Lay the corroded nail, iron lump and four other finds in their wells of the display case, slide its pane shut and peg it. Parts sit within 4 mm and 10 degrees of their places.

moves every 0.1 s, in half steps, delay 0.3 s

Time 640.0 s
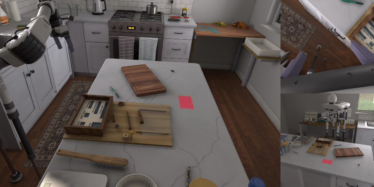C532 R404598509519598505575489435110e404562417

hold
B503499499
B512496498
B523493496
B535489495
B545486493
B553484491
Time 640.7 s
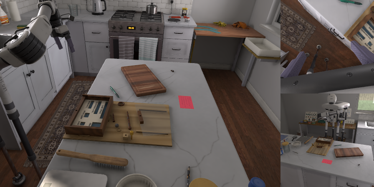C532 R406597507519598505575489435110e405562416

B558482490
B562481490
B563480490
B562481490
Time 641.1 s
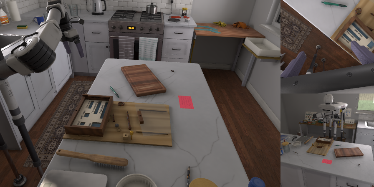C532 R424598490519598505573489433110e418562401

B558482490
B552484491
B544486492
B534489494
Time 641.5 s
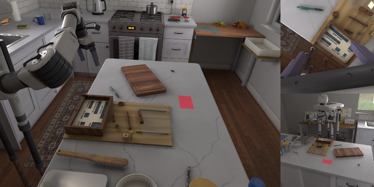C532 R449598464519598504571489430110e442562373

B523493496
B512497498
hold
hold
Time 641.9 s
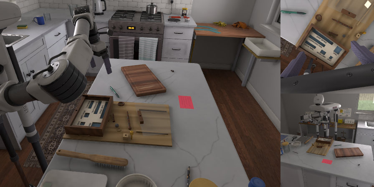C532 R461598451519598504570489429110e452562361

hold
hold
hold
hold
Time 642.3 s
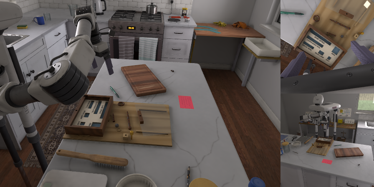C532 R462598450519598504570489429110e454562359

hold
R508504492500498500460
R520512482503496499460
R538522466505494498460
R556530449506490496500
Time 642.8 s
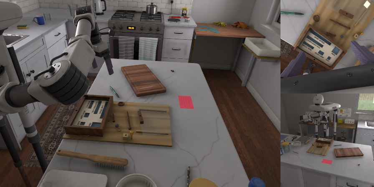C532 R462598450519598504570489429110e454562359

R570538436508486497460
R579544429508484497460
R583546424510484496460
R583546424510486496472
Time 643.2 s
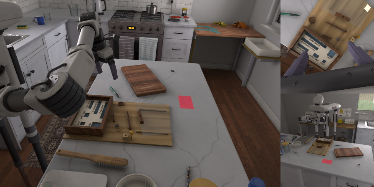C532 R469602443521598508573490432089e453568350

R583544424509486495500e472574443
R583544424509484495500
R585546425510484498500
R585546425510484498500
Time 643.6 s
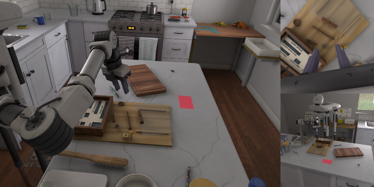C532 R487612427521596517580493440032e447583334

R583546424510484498500
R584544422510486496500
R584546422510486496500
R583546424510484498500
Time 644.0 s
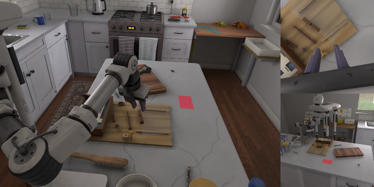C532 R505622410521594527586495450032e441597325

R583546424510484498500
R583544424509484499500
R580544427509486499500
R578540431507486499500
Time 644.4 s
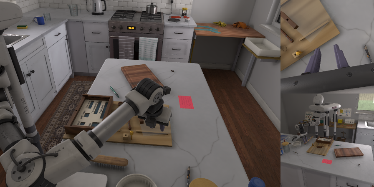C532 R522632393519591536591497460032e439607323

R566534441507488499500
R551526454507490499500
R536518471
R522510483501498498500
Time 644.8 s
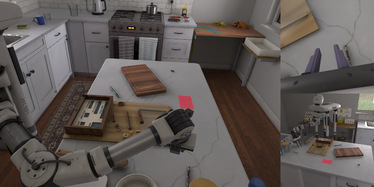C532 R539642377514588545595500470032e444610329

R512502492
hold
hold
R500500500500500500500
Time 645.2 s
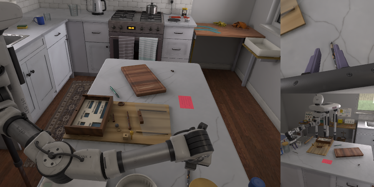C532 R547647369513587548597500475032e450609336

hold
hold
hold
hold
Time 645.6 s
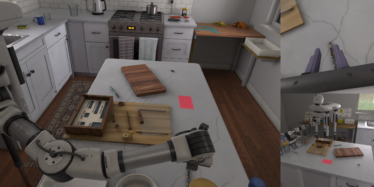C532 R548647369513587548597500475032e450608336

R503506503500500500490
R505516509
R507534514500498500500
R510546517
R512552518
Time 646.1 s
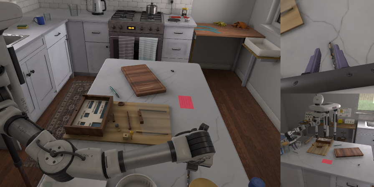C532 R548648369513587548597500475032e450609337

R512550518
R508536512
R502520505
hold
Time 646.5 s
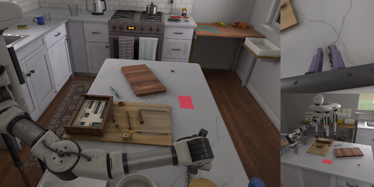C532 R550657373512587548597500476022e452612340

hold
R500500500500500500478
hold
hold
hold
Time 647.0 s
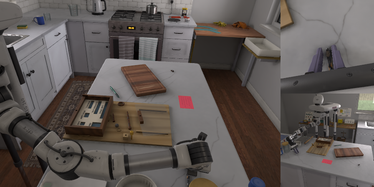C532 R551661374512587548597500476022e453614342

hold
hold
hold
hold
R497490503
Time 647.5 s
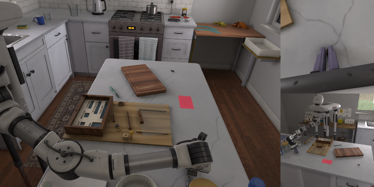C532 R551661374512587548597500476008e453614342

R492478508
R484456513
R476438521502498501500
R470422525e486484477
R465416531
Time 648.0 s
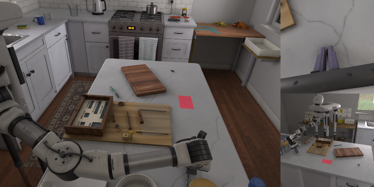C532 R550659375512587548597500476007e452614341

R456424538500498500500
R445436549503496499500
R430458560
R418476572502496501500
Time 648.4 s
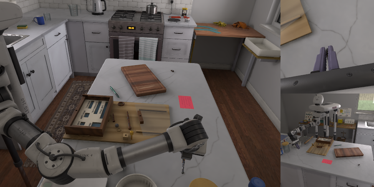C532 R544644380512586549597500476007e449610335

R410490582504494502500
R406498587504494502500
R405502588504494500500e481532488
R403502588504494500500
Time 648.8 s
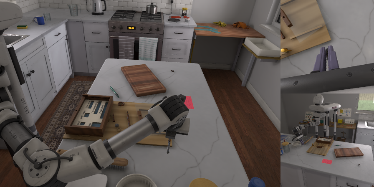C532 R528633395511586550598499479007e442611327

R403500588
R402500590504496502500
R404500590504494502500
R405502588504494502500
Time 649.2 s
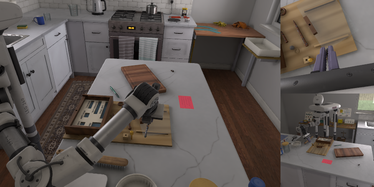C532 R511633412510585552598499482007e439616325

R405504588504494500500e516510519
R404504586504494500500e520514525
R407512585504494502500
R409522584504494502500
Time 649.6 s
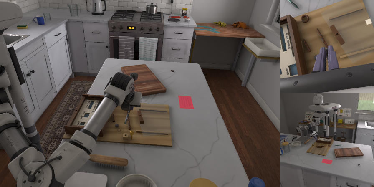C532 R490633431508584554599500485007e440617327

R410534582
R414542577503496499500
R424546568503496499500
R437544558504496502500
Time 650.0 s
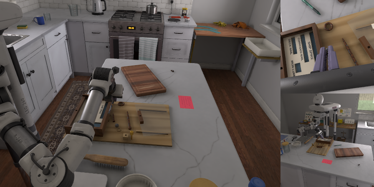C532 R470636449506582557599500489007e445619333

R455532540e512526533
R473518523
R487508510
R496504505
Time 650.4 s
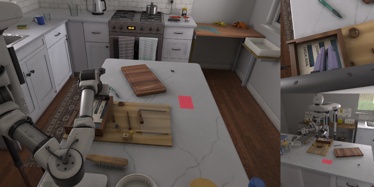C532 R454645465505581558600500492007e451623343

R499500502500498500500
hold
hold
hold
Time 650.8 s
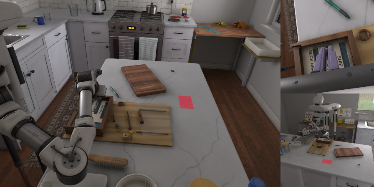C532 R450648468504581558600500492007e452625346

R503512503503500499500
R505522509505498498500
R503524508
R501520503502500501500
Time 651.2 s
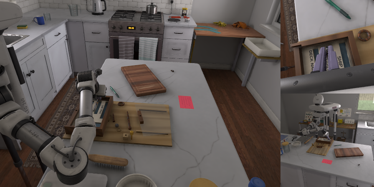C532 R450648468504581559600500493007e452625346

R502514501
R500510500500500500510
hold
hold
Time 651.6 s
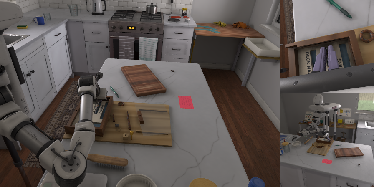C532 R451653469504580560600500493007e450629345

hold
hold
hold
hold
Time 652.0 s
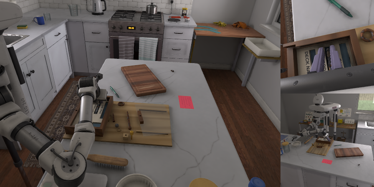C532 R451654469504580560600500494017e450630345

hold
R500488500500500500515
R500474500
R500460500
R500450500
R498456499
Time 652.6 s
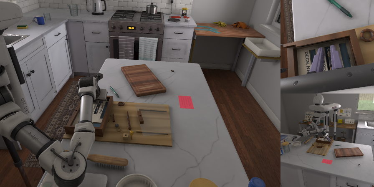C532 R451653469504580560600500494017e450629345

R497468501
R500484500
R502494501
R500498500
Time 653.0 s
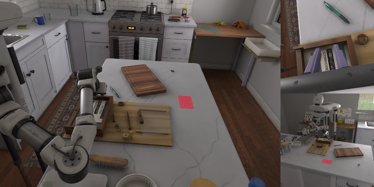C532 R451643469504580560600500494032e453624346

hold
hold
hold
B498501498
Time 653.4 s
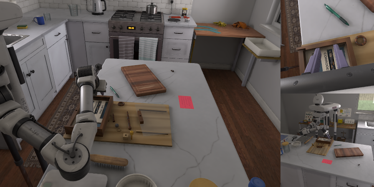C532 R451641469504580560600500494032e454622347

B494505493
B487510485
B480515477
R499500502 B474520469
B468525462
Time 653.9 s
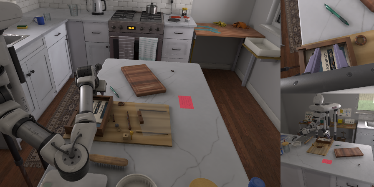C532 R450641469505579561600500493032e452622347

B463530455
B458534450
B454537445
B451540441
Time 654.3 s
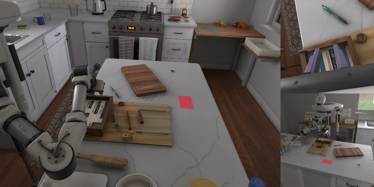C532 R449641470511579560598500482032e435622349

B449543437
B447545434
B445546433
B445546433
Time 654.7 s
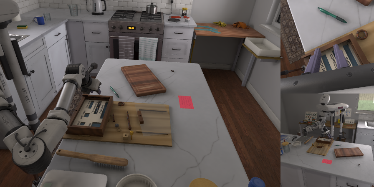C532 R447641472519579558595500468032e418622353

B446545434
B447544435
B449542437
B452540441
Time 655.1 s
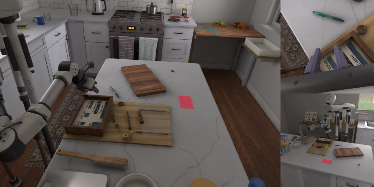C532 R444641475530579553587500450032e393622364

B456536446
B460533451
B464529457
B469524463
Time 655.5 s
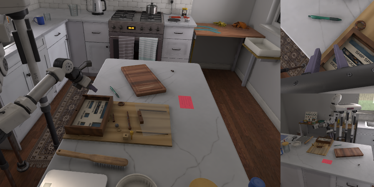C532 R443641478540579546576500435032e371622378

B475519470
B482514478
B488509486
hold
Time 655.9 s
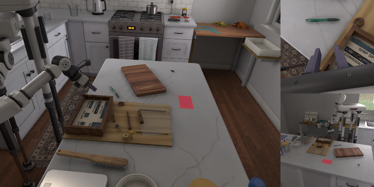C532 R442641481545580540567500425032e358622391

B496503502
B492507510
B485514517
B479520524
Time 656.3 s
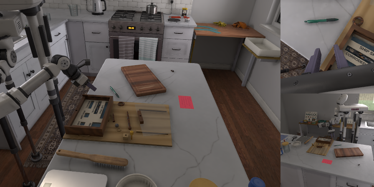C532 R442641481547580538563500422032e354622396

B473526531
B467530536
B463534541
B460536545
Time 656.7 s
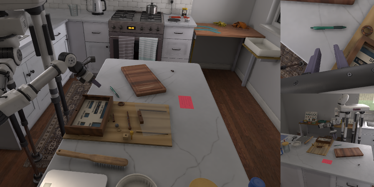C532 R448641494545579540566500425032e364622405

B457538548
B456540549
B456540549
B456539549
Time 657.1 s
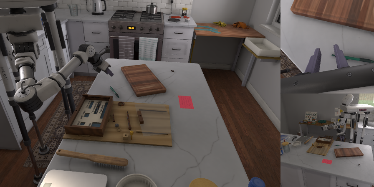C532 R461641529540580545575500434032e388622430

B457538547
B460536544
B464533541
B469529536
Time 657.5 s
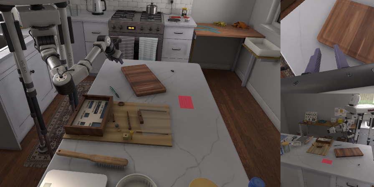C532 R472641573533580551584500446032e414622465

B474524530
B479519523
B486513517
B492508509
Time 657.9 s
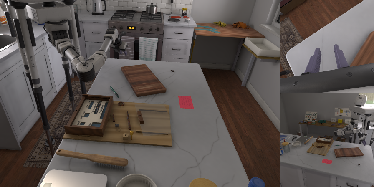C532 R475641612527580554590500456032e432622497

hold
hold
hold
hold
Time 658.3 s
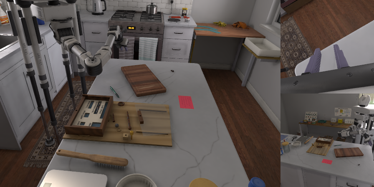C532 R475641628524580556592500461032e438622511

hold
R510500496500506500500
R525502491503516499500
R549504481505530498500
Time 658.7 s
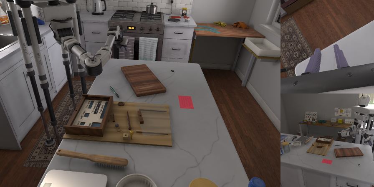C532 R475641628524580556592500461032e438622511

R567508474505544498500
R585508466506556496500
R596508462507562494500
R602510458508564492500
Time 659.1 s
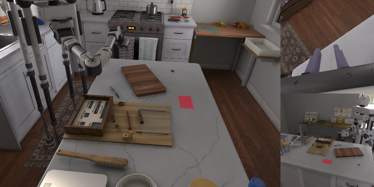C532 R481642626531578554587500450032e437623511

R601510455506564492500
R599510454506566492500
R599510454504566491500
R597510454502566490500
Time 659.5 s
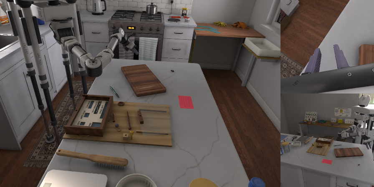C532 R500644618554575538558500418032e438625513

R595510453502566490500
R595512453501566492500e548480552
R593514454499564493500e557442552
R591512453497564492500e561418558
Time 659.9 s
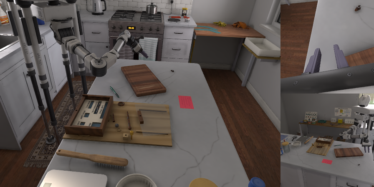C532 R521646608571570510513500401032e444628520

R589512452497566492500e559420572
R586512453495564491500e557422588
R582510458494560493500e548430598
R569506464495554496500e540444603
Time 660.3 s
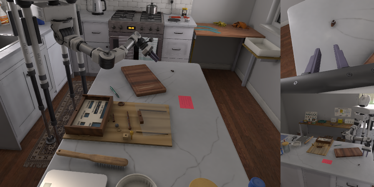C532 R541649597571566474466500406032e455618532

R555506471495544496500e528462596
R536504480497528497500e519480570
R522502489499516497500e507498540
R510500496500508500500
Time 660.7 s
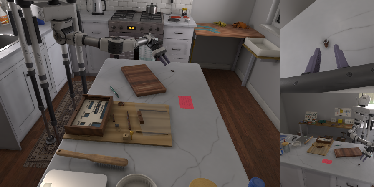C532 R559651587554560441426500433032e467603556

hold
hold
hold
hold
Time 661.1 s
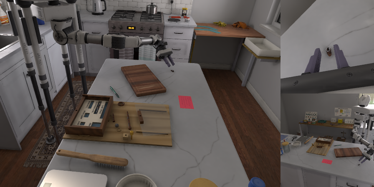C532 R563651584548558434419500441032e469602562

hold
R505508493500500500495
R510516487
R513528479500502500500
R515534480
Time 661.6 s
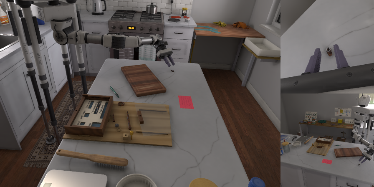C532 R563651584548559434419500441032e469602562

R512528486
R507518494
R501508498
hold
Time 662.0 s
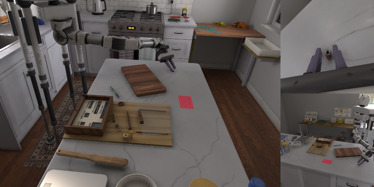C532 R566658580547558434418500442027e469606563

hold
R500500500500500500473
hold
hold
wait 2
